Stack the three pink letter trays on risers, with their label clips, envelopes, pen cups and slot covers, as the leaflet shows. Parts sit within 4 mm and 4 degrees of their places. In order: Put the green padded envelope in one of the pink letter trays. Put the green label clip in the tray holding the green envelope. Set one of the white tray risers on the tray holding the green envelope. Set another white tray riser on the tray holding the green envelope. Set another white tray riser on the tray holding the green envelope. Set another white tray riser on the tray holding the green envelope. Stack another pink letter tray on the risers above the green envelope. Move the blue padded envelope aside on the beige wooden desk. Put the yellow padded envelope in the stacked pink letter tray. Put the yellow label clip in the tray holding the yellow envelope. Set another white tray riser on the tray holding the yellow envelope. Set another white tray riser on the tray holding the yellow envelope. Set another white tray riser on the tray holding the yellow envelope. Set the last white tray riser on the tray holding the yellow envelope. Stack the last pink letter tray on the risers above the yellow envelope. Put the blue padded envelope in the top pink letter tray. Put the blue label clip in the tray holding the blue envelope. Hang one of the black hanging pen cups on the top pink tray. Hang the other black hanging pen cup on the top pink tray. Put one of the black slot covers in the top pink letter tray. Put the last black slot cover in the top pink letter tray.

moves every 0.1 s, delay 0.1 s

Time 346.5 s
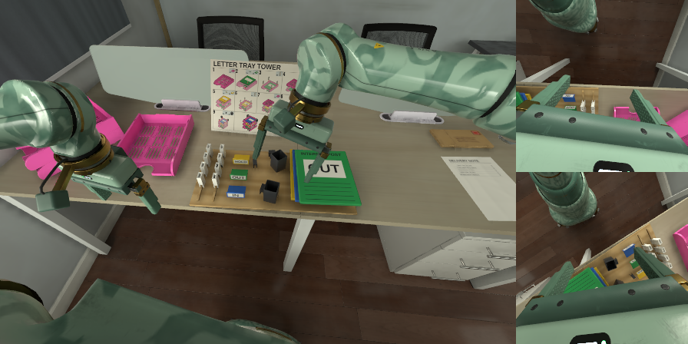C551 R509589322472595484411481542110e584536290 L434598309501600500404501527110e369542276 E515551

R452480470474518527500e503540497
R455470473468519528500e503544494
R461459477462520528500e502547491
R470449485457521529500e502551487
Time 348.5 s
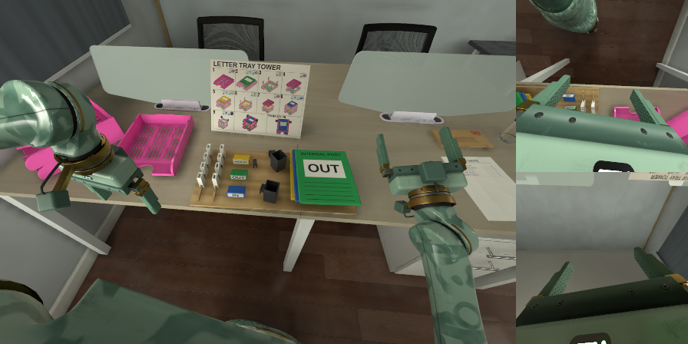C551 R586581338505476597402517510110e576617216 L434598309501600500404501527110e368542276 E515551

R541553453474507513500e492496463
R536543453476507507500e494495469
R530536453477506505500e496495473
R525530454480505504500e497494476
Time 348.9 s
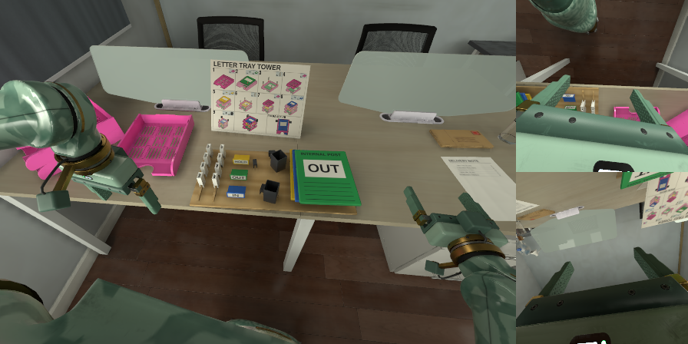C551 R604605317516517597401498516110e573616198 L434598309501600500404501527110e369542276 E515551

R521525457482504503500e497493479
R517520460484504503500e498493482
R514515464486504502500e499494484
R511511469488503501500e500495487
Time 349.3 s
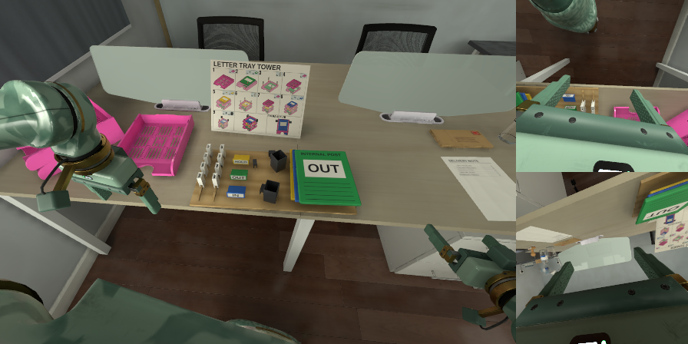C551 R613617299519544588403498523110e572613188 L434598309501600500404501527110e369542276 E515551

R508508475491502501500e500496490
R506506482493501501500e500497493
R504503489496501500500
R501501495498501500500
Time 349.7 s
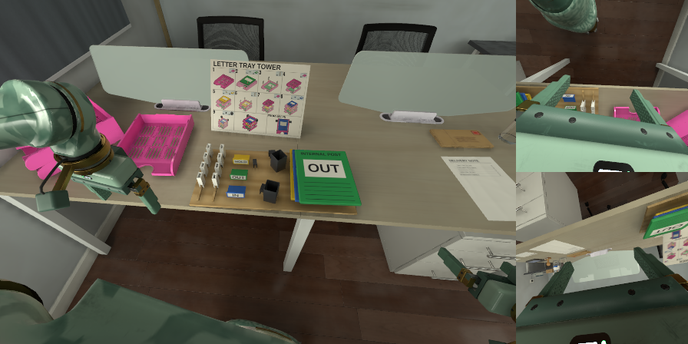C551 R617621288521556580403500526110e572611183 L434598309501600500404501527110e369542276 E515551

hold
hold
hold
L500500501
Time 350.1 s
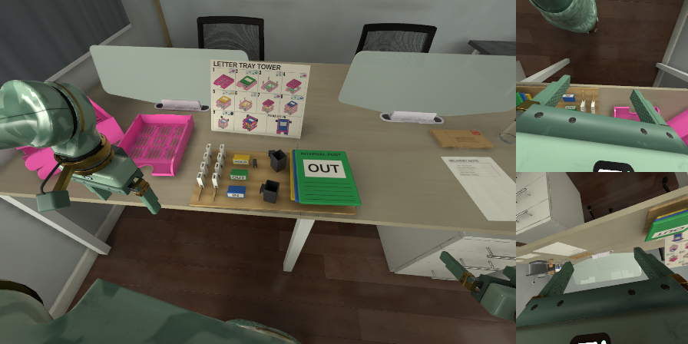C551 R617621286522557579404500527110e572611182 L434598309501600500404501527110e369542276 E515551

L500502505502502501500
L501505512505505501500
L503509520508507502500
L507513526511509503500e508525513
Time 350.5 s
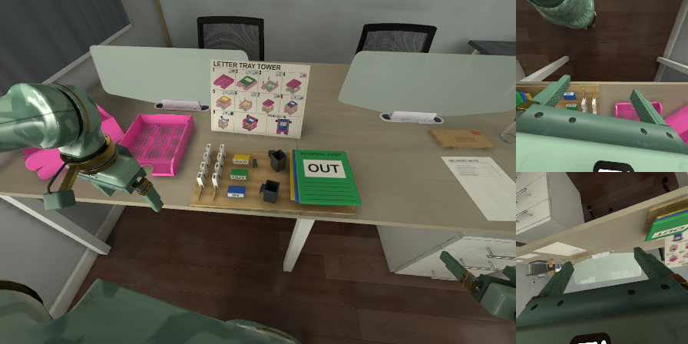C551 R617621286522557579404500527110e572611183 L434600313499600505405498531110e369545277 E515551

L513515529512510503500e513531517
L521516530512511504500e518537522
L529516531513513504500e525538526
L538514533515515505500e533538530
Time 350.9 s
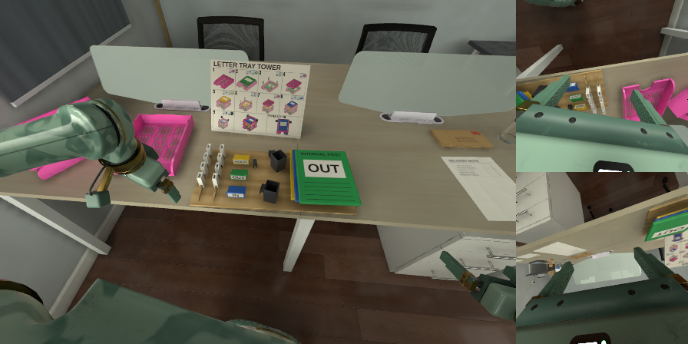C551 R618621286522557579404500527110e572611183 L441607325496597522411486544110e375558284 E515551

L546508533518515506500e540537532
L554501532521516507500e547533533
L561495530523518509500e554529532
L563488527525518511500e558523530
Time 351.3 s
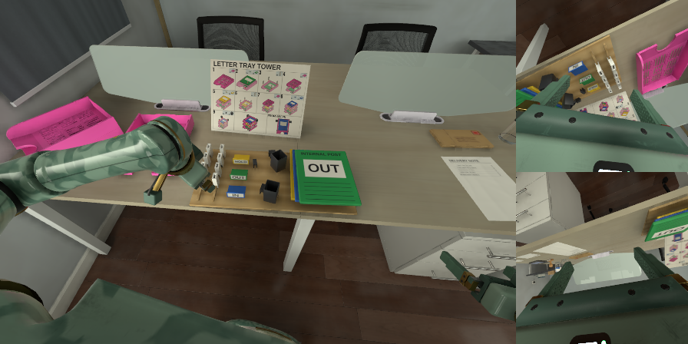C551 R617621286522557579404500527110e572611182 L462609340494587549426463557110e392574298 E515551

L564482522527517513500e560518526
L560480518529516517500
L551479515531514523500
L544478509531511527500e552511508
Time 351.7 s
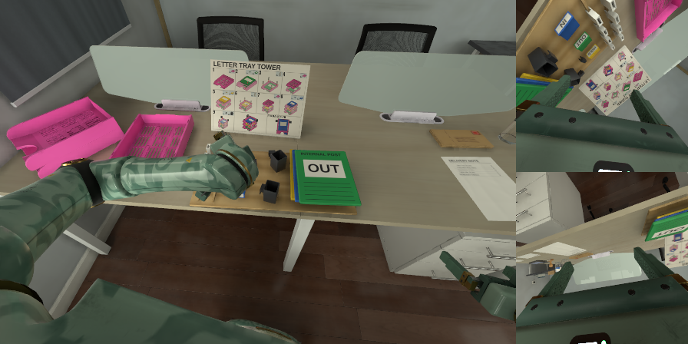C551 R617621286522557579404500527110e572611183 L488602349492559581454426549110e417583309 E515551

L540476501530509525500e547509503
L537474493527507522500e539506500
L532475489524506517500e532503499
L524480488518504512500e524501500
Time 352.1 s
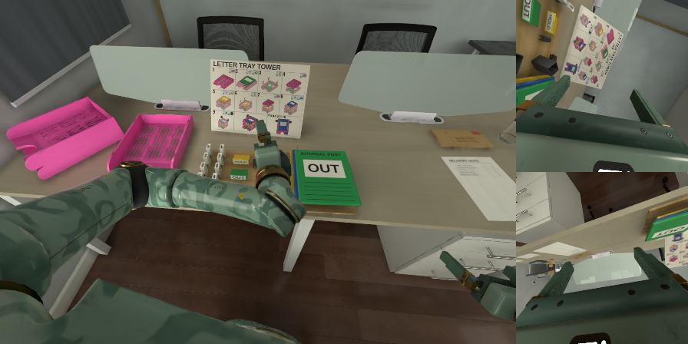C551 R617621286522557579404500527110e572611183 L505592348489516598490402515110e438587311 E515551

L515487491512502507500e515500500
L507493496506501503500
hold
L500500499
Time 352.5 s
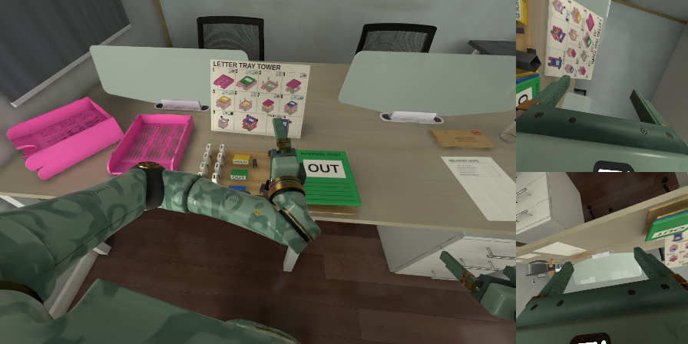C551 R617621286522557579404500527110e572611183 L511587345491500600500400500110e445587311 E515551

hold
hold
Le499503498
L500499500e497510492
Le497516487
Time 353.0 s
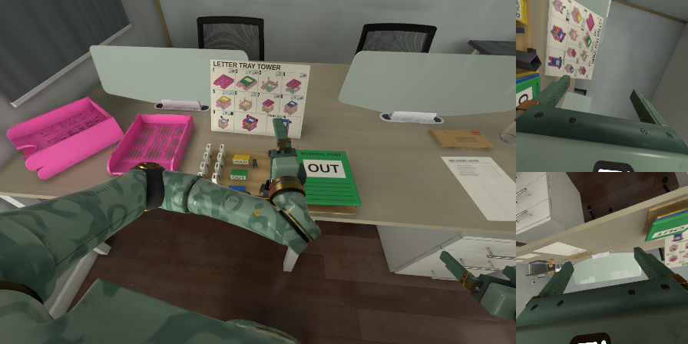C551 R617621286522557579404500527110e572611182 L511587345491500600500400500110e445587311 E515551

L501499499501501500500e497519485
Le497519484
Le498519482
L500499499e499519480
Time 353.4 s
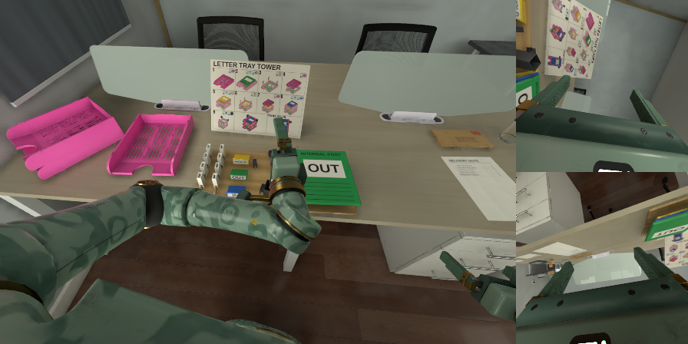C551 R617621286522557579404500527110e572611182 L511587345491500600500400500110e444595304 E515551

L500499499e500516481
Le500509490
hold
hold
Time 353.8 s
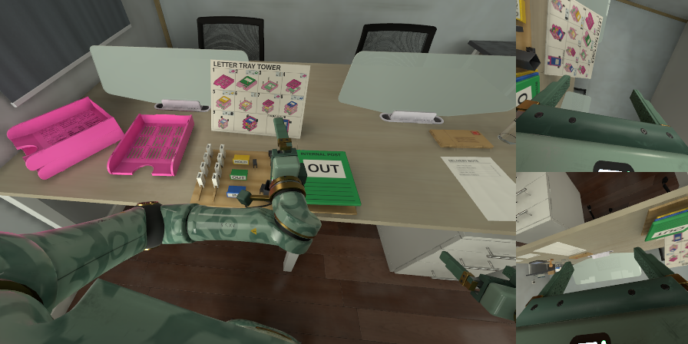C551 R617621286522557579404500527110e572611183 L511587345491501600500400500110e444602297 E515551

hold
R493510489497500501500 L499516495500500501460
R485521477493500502500 L497533490500500501460
R480527470491500502500 L495544486501500500460
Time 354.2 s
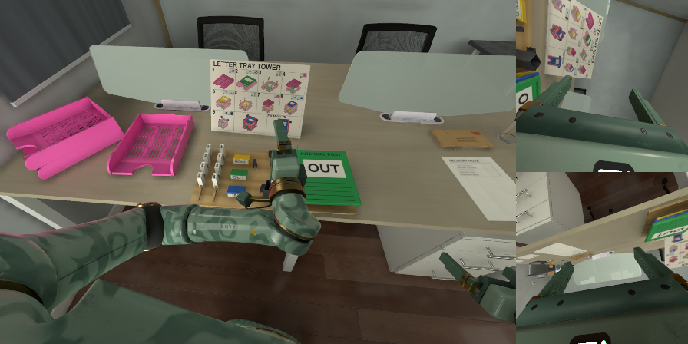C551 R616623284521559578404500527110e571610181 L511590344491501600500400501089e444602296 E515551

R477532466490499503500e475489478 L495550485500500500460
R476535465489499503500 L495554485
R477536465489500503500 L495553485e496510483
R477536466489500503500 L495553485e499508484
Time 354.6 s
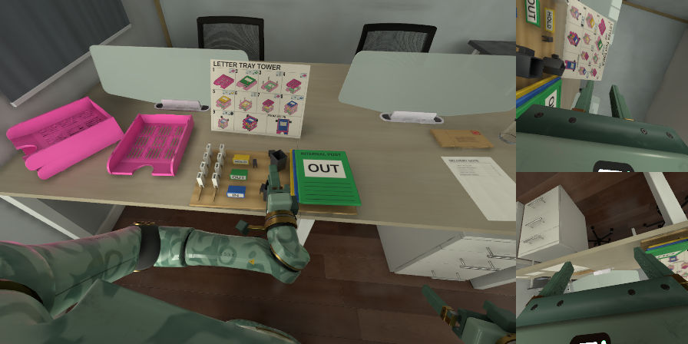C551 R607636271519571568403500526110e560605171 L509611338491500600501400500030e441608288 E515551

R477537466489500503500 L495552486e502509482
R478537467489500503500 L496545487e504508483
R478538467490500503500 L497535490
R478539467490500503500 L498520495
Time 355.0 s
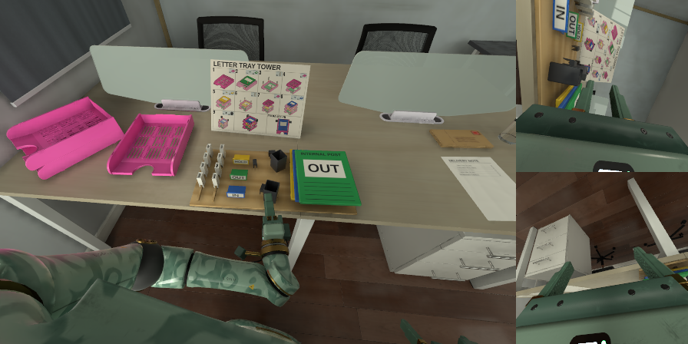C551 R598651258516580558404500526110e550600165 L508631333491499600501400499030e442612281 E515551

R479537468490500503500
R482532473491500503500
R487525480493500502500
R493514488 L500500500
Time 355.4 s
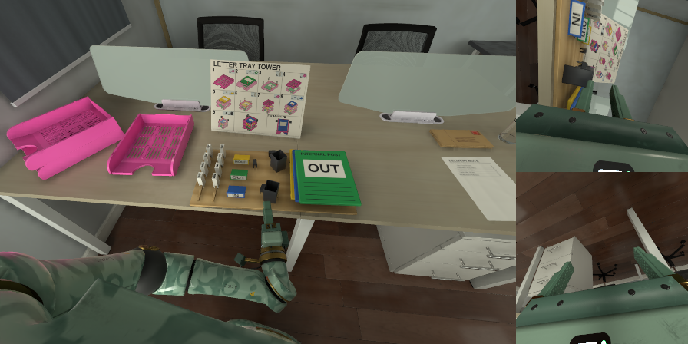C551 R589668244513588545404500526110e543596162 L507638331491499600501400500030e443613279 E515551

R497504496
hold
hold
hold
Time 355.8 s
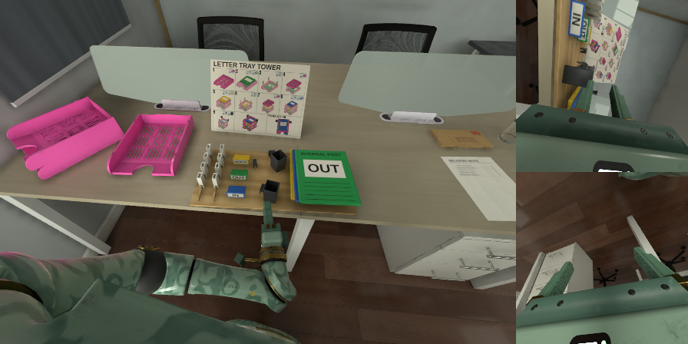C551 R587673240511591541404500526110e542596162 L507638331491500600501400500030e443613279 E515551

hold
B500499500
B502493496
B505481489
B507468482
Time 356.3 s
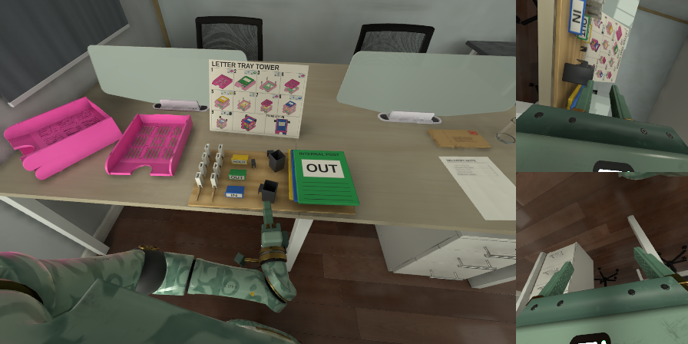C551 R587672240512590541404501526110e543596162 L507638331491500600500400500030e444613279 E515551

B509458477
L502499499 B511452474
B511452474
B510455476
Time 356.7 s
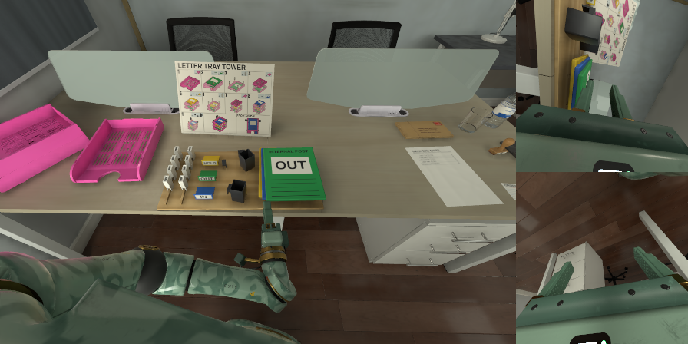C551 R587673240511590541404500526110e540596163 L507638331491500600501400500030e439613278 E515551

B508463480
B506475486
B503488493
hold
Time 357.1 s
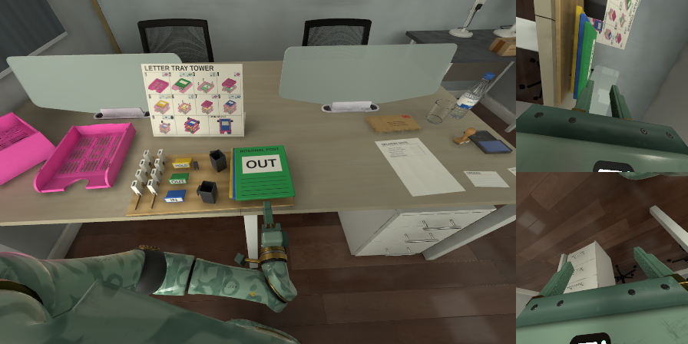C551 R586673240511591541404500526110e541596163 L507638331491500600501400500030e441613279 E515551

hold
hold
hold
hold
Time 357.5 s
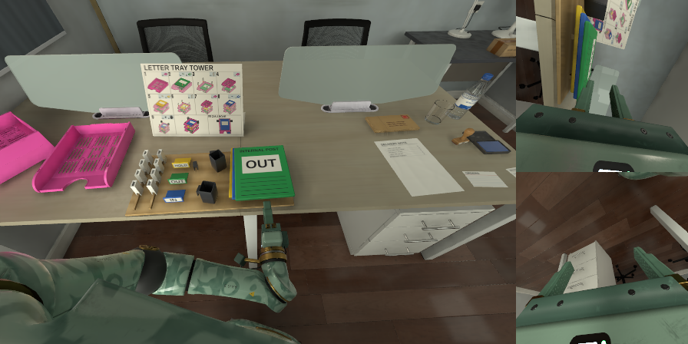C551 R587673240511590541404500526110e542596162 L507638331491500600501400500030e443613279 E515551

hold
hold
E506491
E515478
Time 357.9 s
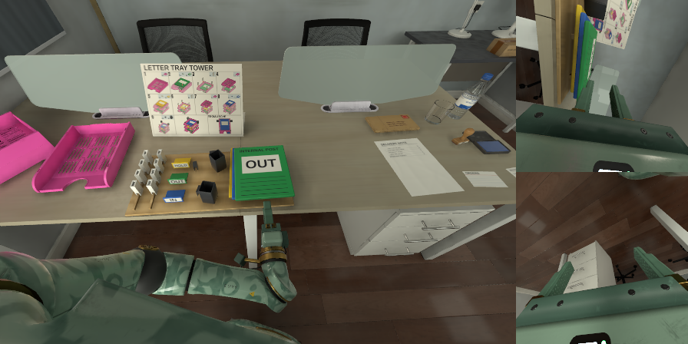C551 R587673240511590541404500526110e542596162 L507638331491500600501400500030e443613279 E515551

E520471
E516477
hold
hold
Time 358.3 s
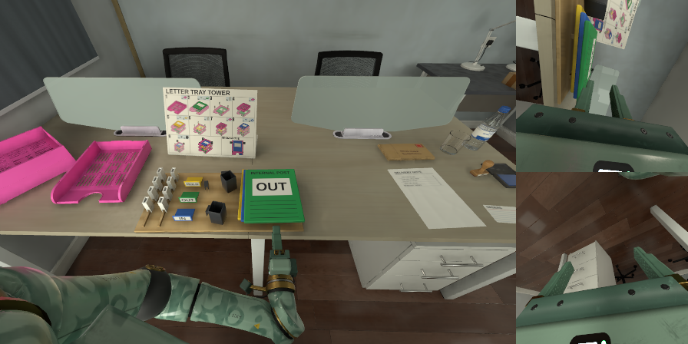C545 R587675233514590540406500533110e537598158 L514640329498500600501400500030e446615282 E520545

hold
hold
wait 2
L500499508
L499499515
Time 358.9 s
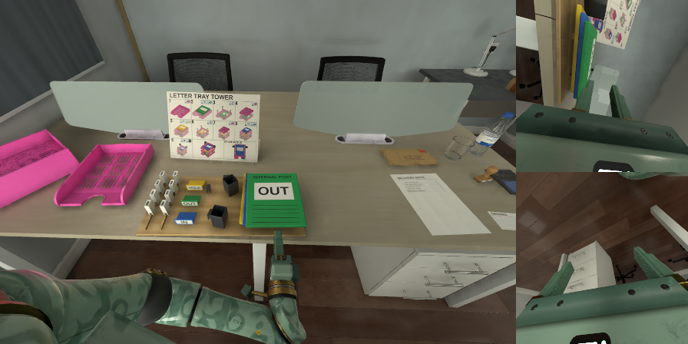C544 R587675232515591540406500534110e537598158 L515640329498500600501400500030e447615282 E520544

L499500518
L500500515500500499500
L500500509
hold
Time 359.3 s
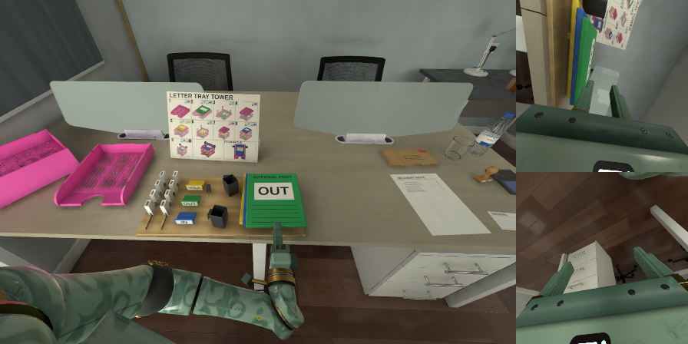C544 R587675232515591540406500534110e537598158 L515640336498500600500400500030e447614285 E520544

hold
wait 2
L501514503
L502527507
L503527510
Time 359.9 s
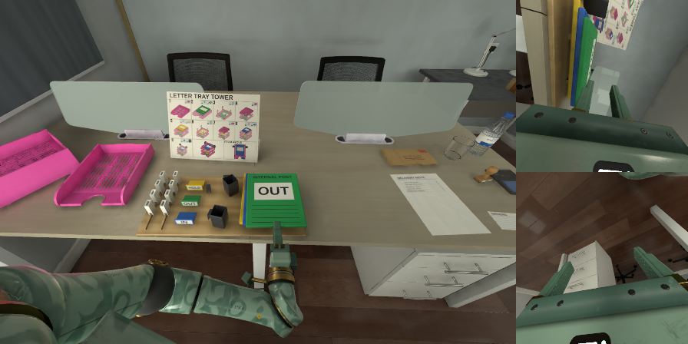C544 R587675232515590540406500534110e537598158 L515643337498500600500400500030e448614285 E520544

L502521512499500500500
L501512515
L500504516
L500500511
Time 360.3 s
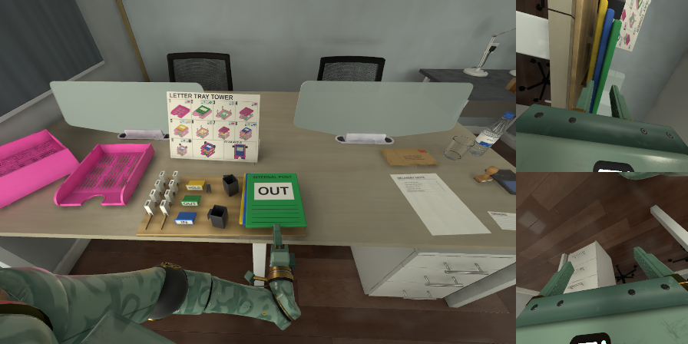C544 R587675232515591540406500534110e537598158 L516652342498500600500400500030e454613285 E520544

hold
hold
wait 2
L500499500500500501479
Le500498504
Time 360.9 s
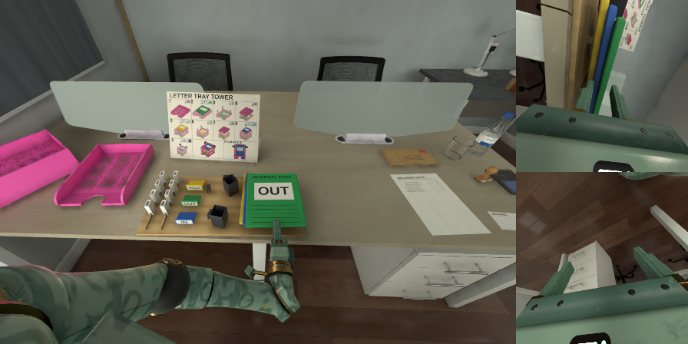C544 R587675232515591540406500534110e537598158 L516652345498500600500400500030e454612286 E520544

L500500500500500500500
hold
L499493499
L499481496500500500497
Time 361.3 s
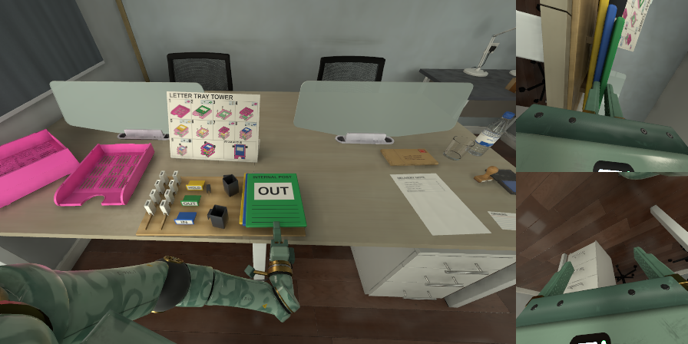C544 R587675232515591540406500534110e537598158 L516652345498500600500400500010e455612287 E520544

L493470496
L485464496
L474466496
L465472495e458493508
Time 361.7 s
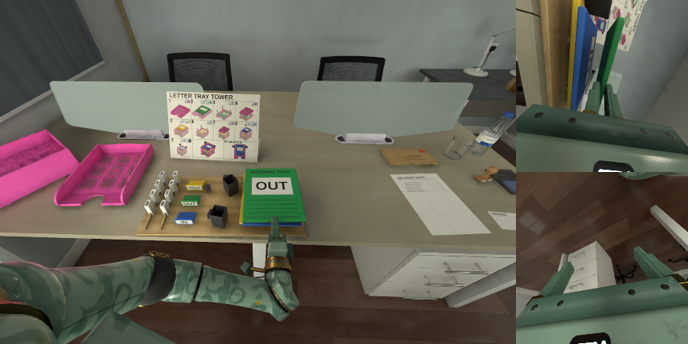C544 R587675232515591540406500534110e537598158 L512641343499501600500400501010e445611290 E520544

L459476495501500500500
L458479495
L457479495
L457479495
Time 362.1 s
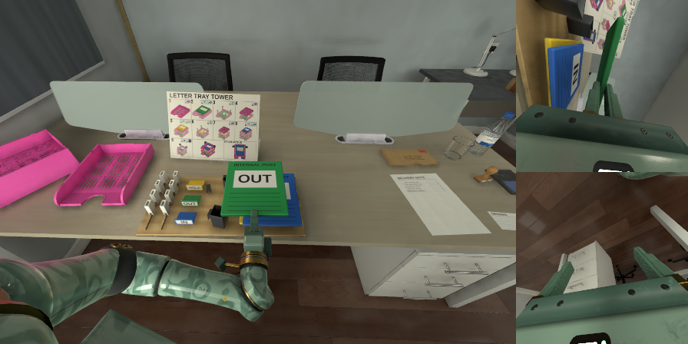C544 R587675232515590540406500534110e537598158 L498631342499502600500400502010e426608292 E520544

L461482496e463484500
L468485497
L479490498
hold
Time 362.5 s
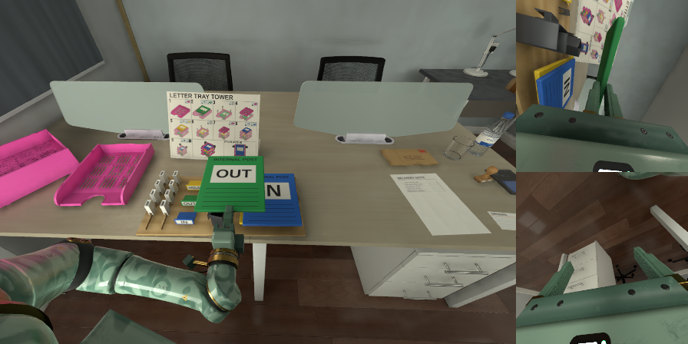C544 R587675232515590540406500534110e537598158 L481623340499501600500400501010e409601291 E520544

L498499500
hold
hold
B500501500
